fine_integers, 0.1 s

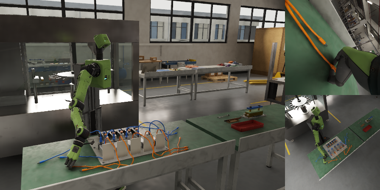R 381 -689 848, -33 -22 -92, 53 -85 2, 9, tips 18 30 106, 18 64 107, 6 43 74, -10 40 66. Base. Camera 1395 -1554 1629, -49 84 -24, 86 51 1
38124,-68897,84837,28462,8026,-5777,852,1769,3013,10608,1774,6395,10748,627,4334,7395,-1003,4036,6577,0,0,0

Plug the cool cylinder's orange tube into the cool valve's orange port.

38182,-68836,84711,28464,8029,-5771,368,1770,3515,10607,1874,5897,10748,642,4345,7330,-1027,4036,6499,16,0,5
